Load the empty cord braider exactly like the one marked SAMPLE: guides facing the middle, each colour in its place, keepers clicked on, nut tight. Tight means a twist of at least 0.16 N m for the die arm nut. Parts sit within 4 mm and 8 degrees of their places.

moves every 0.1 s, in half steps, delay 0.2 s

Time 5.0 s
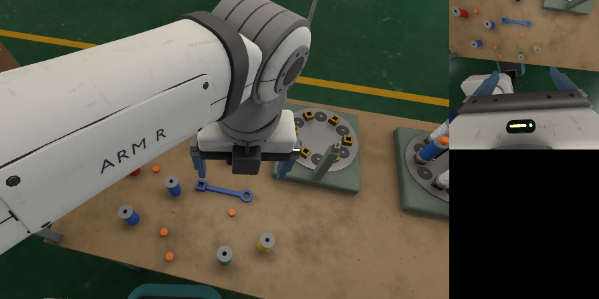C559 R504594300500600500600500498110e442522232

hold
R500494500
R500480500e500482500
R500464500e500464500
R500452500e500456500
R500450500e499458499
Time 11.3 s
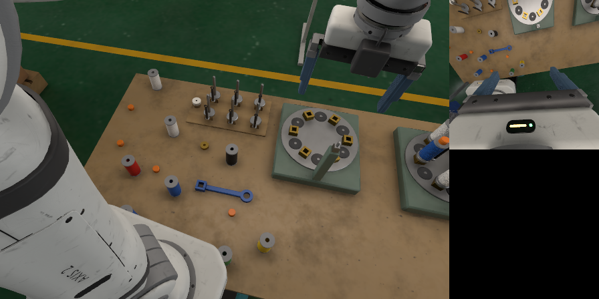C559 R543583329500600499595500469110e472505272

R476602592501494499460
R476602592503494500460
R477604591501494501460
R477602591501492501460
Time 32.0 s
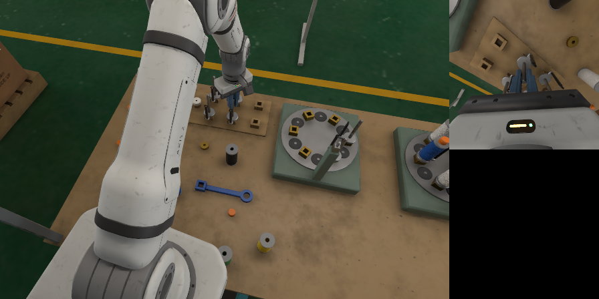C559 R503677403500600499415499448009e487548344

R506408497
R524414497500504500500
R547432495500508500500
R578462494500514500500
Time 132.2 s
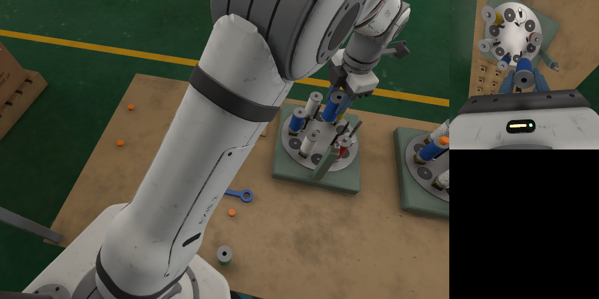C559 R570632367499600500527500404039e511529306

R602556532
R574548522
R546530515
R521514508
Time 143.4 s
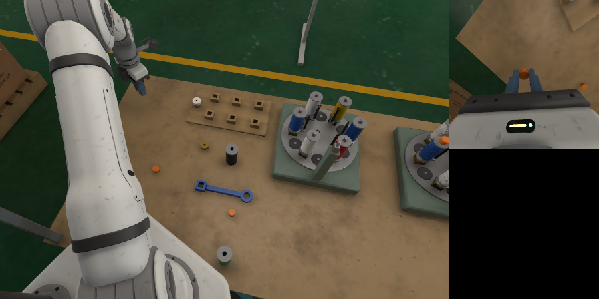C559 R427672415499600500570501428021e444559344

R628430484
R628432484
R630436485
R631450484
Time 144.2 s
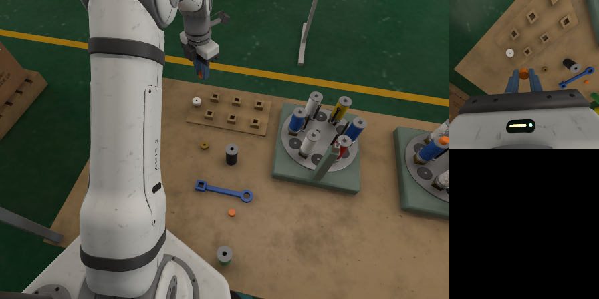C559 R482648409499600500570501428021e473538332

R627502485
R627500485
R628500484
R628500484
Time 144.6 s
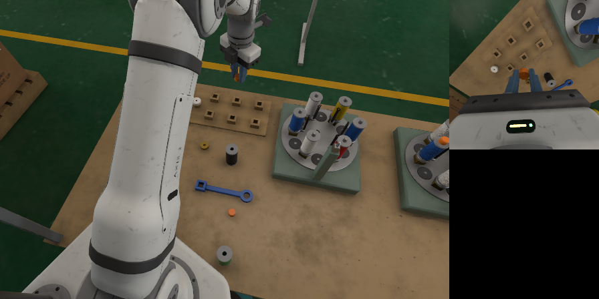C559 R510648405499600500570501428021e487539330

R630500485
R627500485
R628500484
R628500484
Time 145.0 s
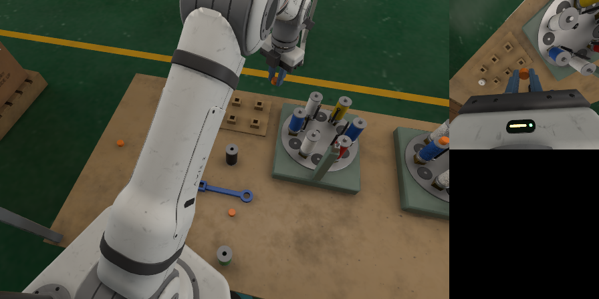C559 R538648402499600500570501428021e501543329

R628500484
R627502485
R624506485
R611520486
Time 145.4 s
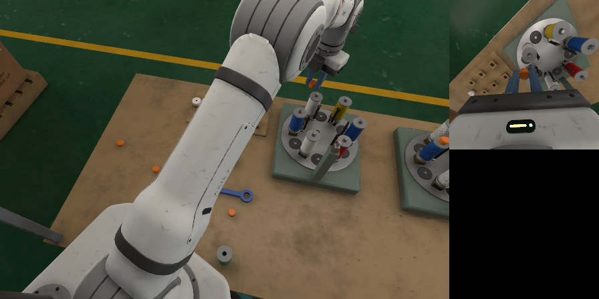C559 R566648399499600500570501428021e515553328

R594534488
R563534492
R533524497
R511512501
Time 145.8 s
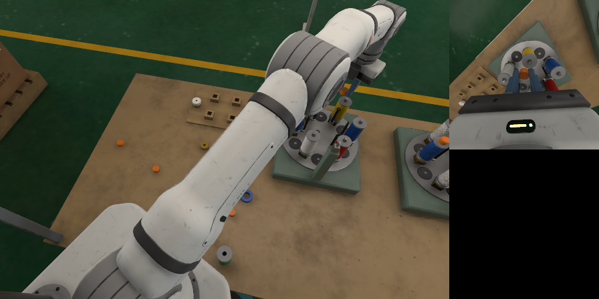C559 R588653396499600500570501428021e528569328

R503504500
hold
R499498499
hold
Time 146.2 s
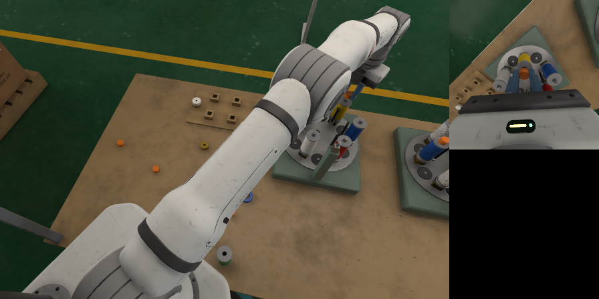C559 R591656396500600500570500428021e531575328

hold
R500504500
R500508500
R500510500
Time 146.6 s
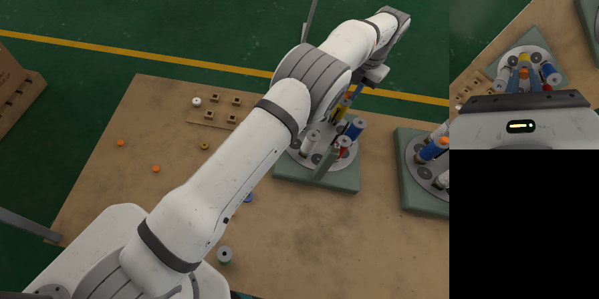C559 R591656396500600500570500428021e531575328

R499512499
R499520499
R500526500
R500518500
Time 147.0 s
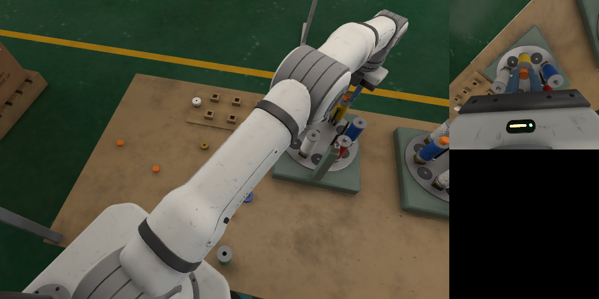C559 R591658396500600500570500428021e531576328

R499508499
R500498500
R500488500
R500486500
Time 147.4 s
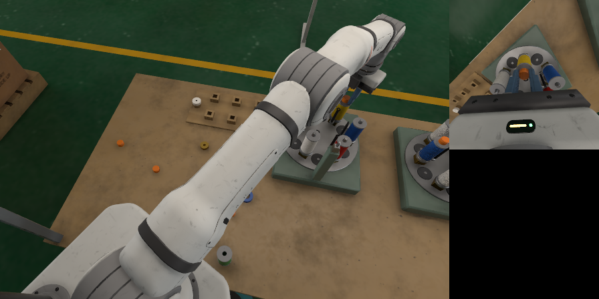C559 R591660396500600500570500428021e531577329

hold
hold
hold
R500494500
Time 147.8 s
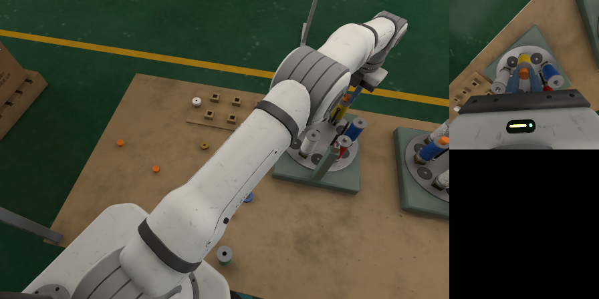C559 R591659396500600500570500428021e531576328

R500488500
hold
hold
R499500499
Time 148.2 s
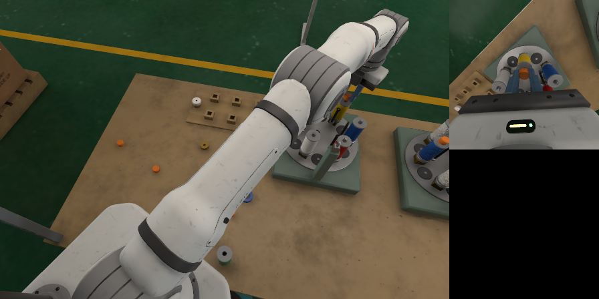C559 R591657396500600500570500428021e531576328

hold
hold
R500492500
R500488500
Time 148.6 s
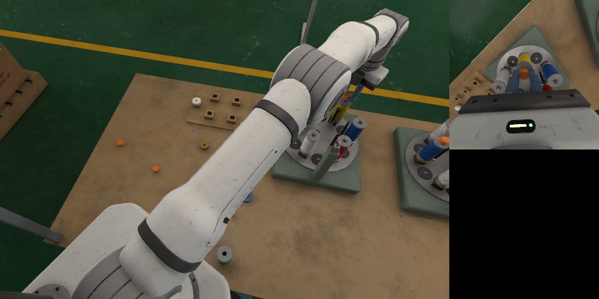C559 R591657396500600500570500428021e531575328

R500490500
hold
hold
hold
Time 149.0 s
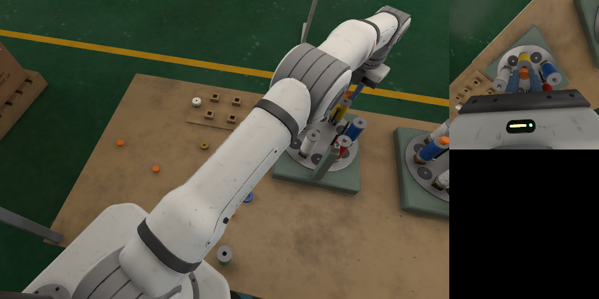C559 R591655396500600500570500428021e531575328

R500502497
R500506497
R500512500
R500516500
R500522500
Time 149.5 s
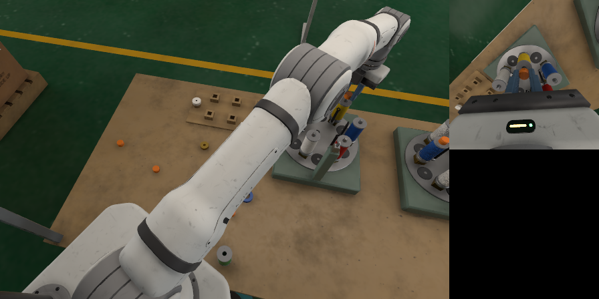C559 R591656395500600500570500428021e531575328

R500524500
R500518500
R499508499
R500498500
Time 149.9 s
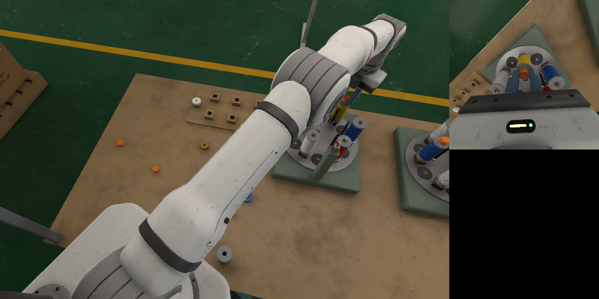C559 R591660395499600500570500428021e531577329

R500490500
R500488500
hold
hold
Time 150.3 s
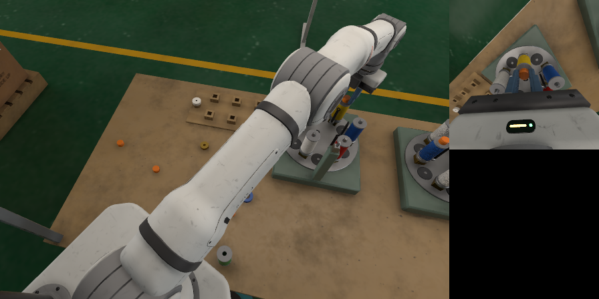C559 R591660396499600500570500428021e531577328

hold
R499492499
R499488499
R500490500
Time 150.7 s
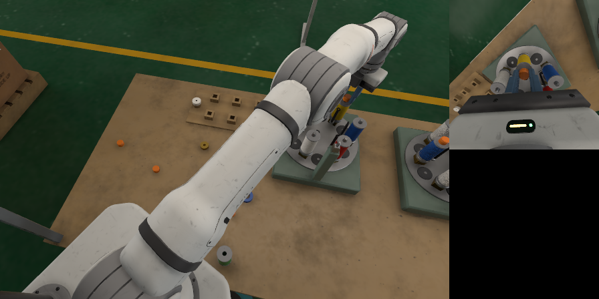C559 R591659396499600500570500428021e531576328

hold
hold
hold
R499492499
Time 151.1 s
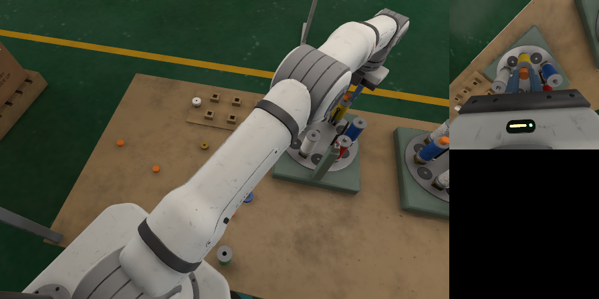C559 R591657396500600500570500428021e531576328

R500488500
R500490500
hold
hold
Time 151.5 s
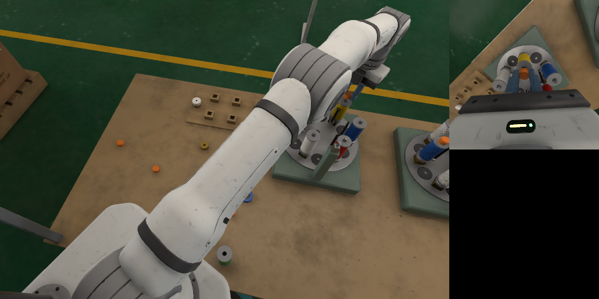C559 R591656396500600500570500428021e531575328

R500504500
R501506501
R501510501
R500514500
R499522499
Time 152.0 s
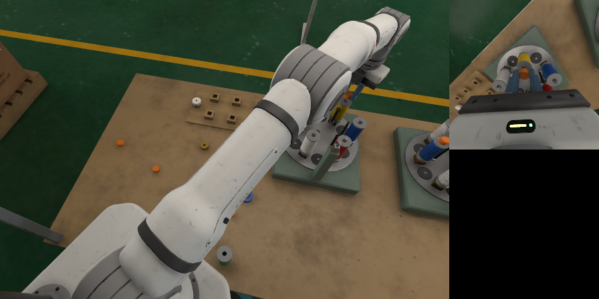C559 R591656396499600500570500428021e531576328

R500524500
R500518500
R500508500
R500498500
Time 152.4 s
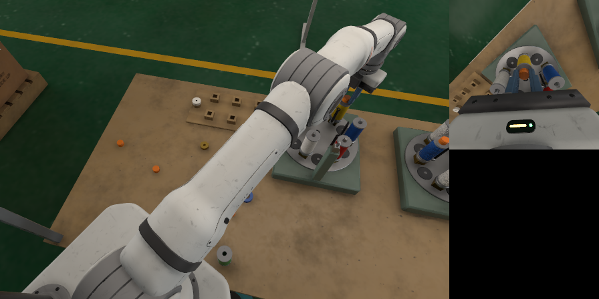C559 R591660396499600500570500428021e531578329

R500488500
hold
R499492499
hold
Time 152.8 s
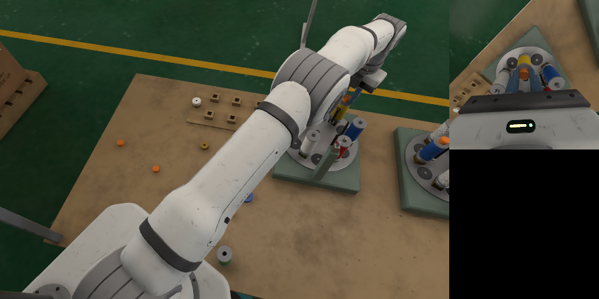C559 R591660396499600500570500428021e531577329

hold
hold
R500492500
R500488500
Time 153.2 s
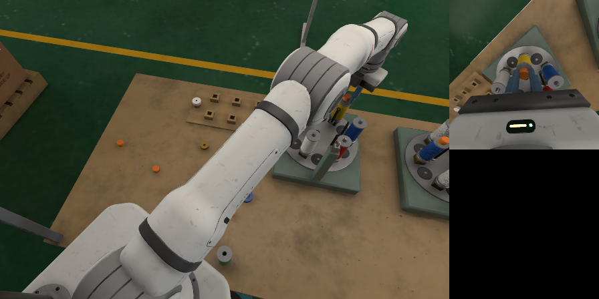C559 R591659396499600500570500428021e531577328

R500490500
hold
hold
hold
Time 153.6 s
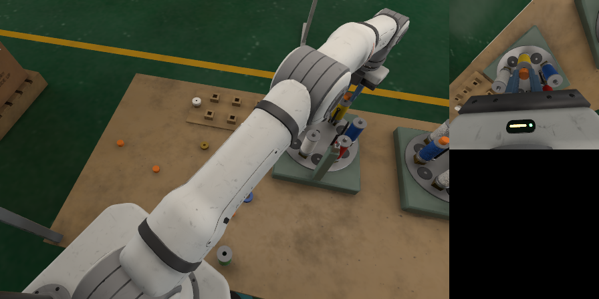C559 R591657396500600500570500428021e531576328

R499494499
R497488497
R499490499
hold
hold
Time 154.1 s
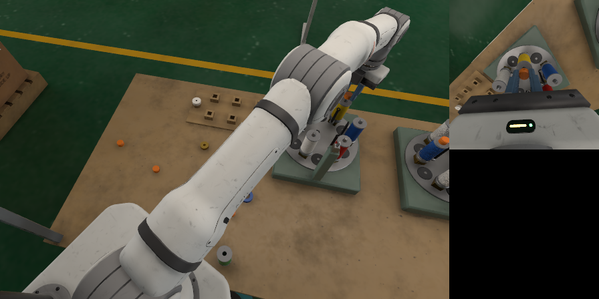C559 R591656396500600500570500428021e531575328

hold
R497502497
R499506496
R500510497
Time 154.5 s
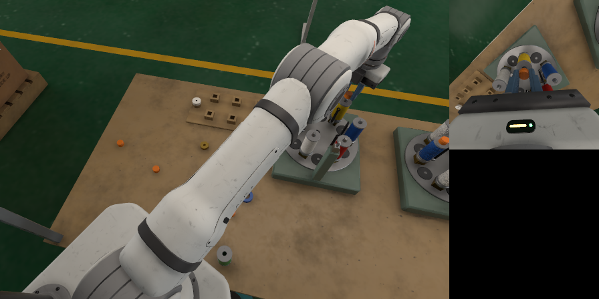C559 R591656396499600500570500428021e531575328

R499514499
R497520500
R500524500
R500526500
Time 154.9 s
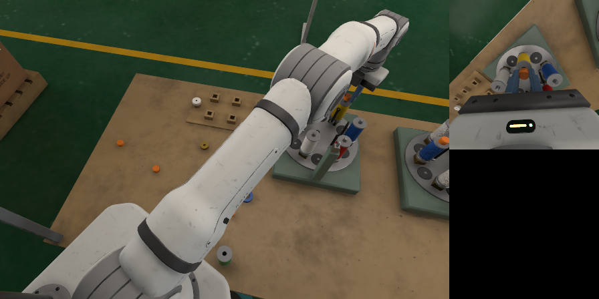C559 R591658395499600500570500428021e531575328

R500524500
R500514500
R499506499
R499504499
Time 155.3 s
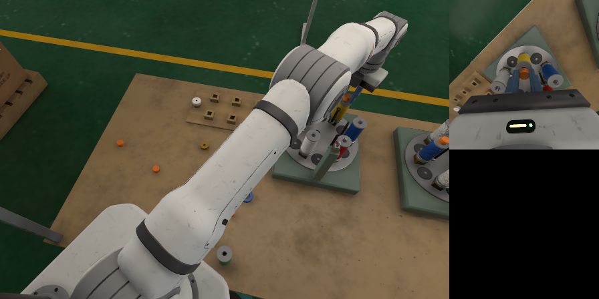C559 R591658395500600501570501428021e531575328

hold
hold
R500510500
R500516500499500501515
R500518500
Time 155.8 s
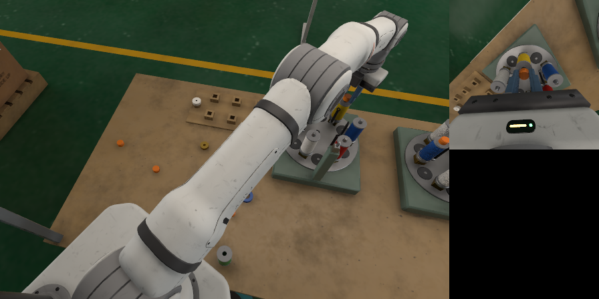C559 R591658395500600500570500428021e531575328

hold
hold
hold
hold
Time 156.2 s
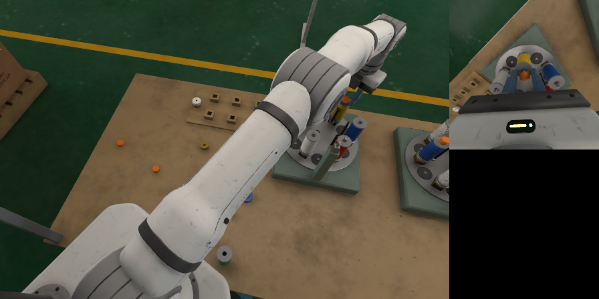C559 R591661395499600499570500428034e531577328

hold
hold
hold
R499484499
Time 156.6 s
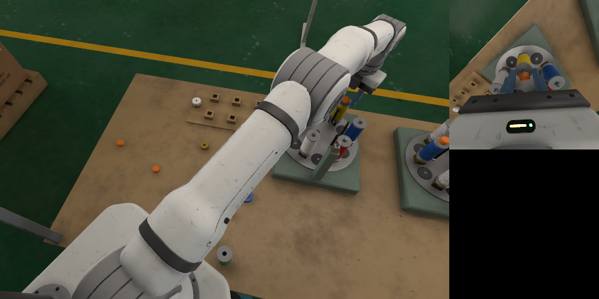C559 R591660395499600500570500428036e531577328

R497470500
R492466500
R479474498
R452486495
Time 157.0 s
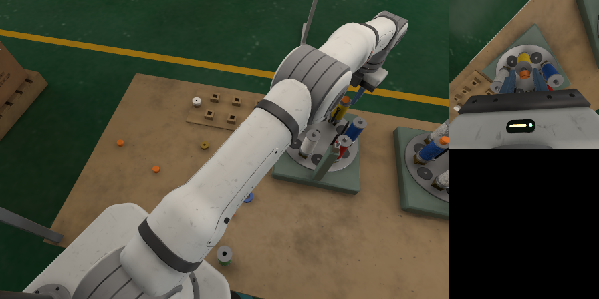C559 R591658395499600500570500428036e531575328

R423494492
R397498491
R383498490
R377498487
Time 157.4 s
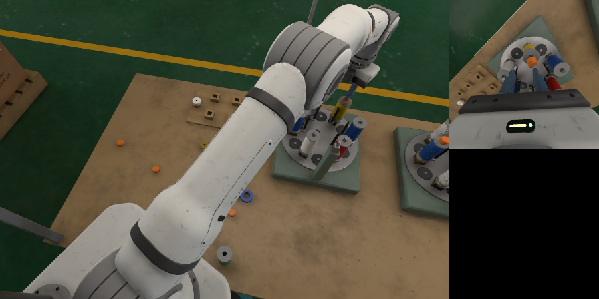C559 R581654394499600500570500428036e525563327

R377498487
R377500487
R377500490
R377500490
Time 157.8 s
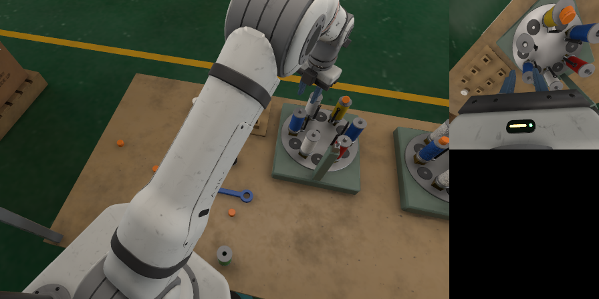C559 R555654392500600500570500428036e512546325

R377498487
R377498487
R377500490500498500500
R377500490
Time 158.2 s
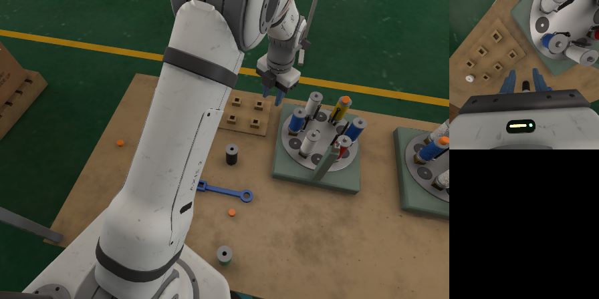C559 R532654390500600500570500428036e498536324

R379498488
R377498487
R379500488
R377502490
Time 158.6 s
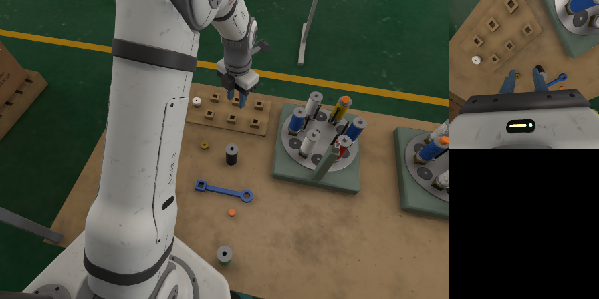C559 R502654387500600500570500429036e484530322

R377508490
R377522487
R379538488
R377554490
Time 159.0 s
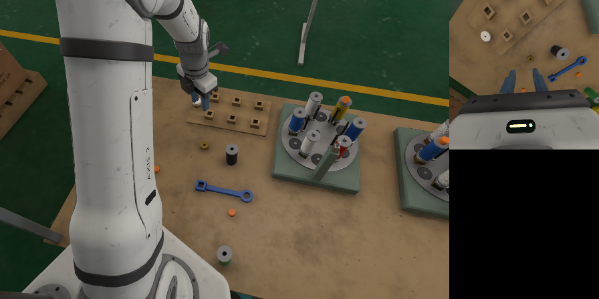C559 R479654385500600500570499429036e471527321

R377566490
R377570490
R377570490501500501500
R376570488
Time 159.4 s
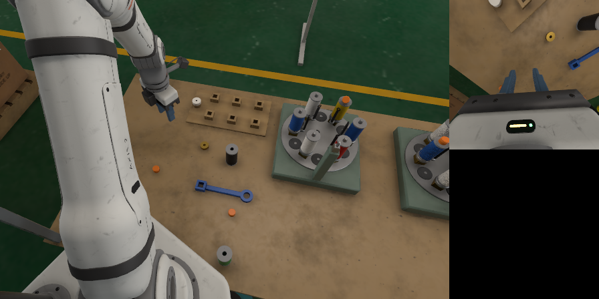C559 R449665382501600499570499429036e457532327

R379568488
R386566490
R398562492
R425548495
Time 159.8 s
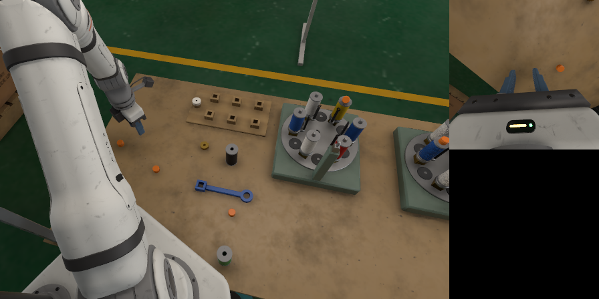C559 R423680379501600500570499429036e440543332

R453530496
R479514500
hold
hold
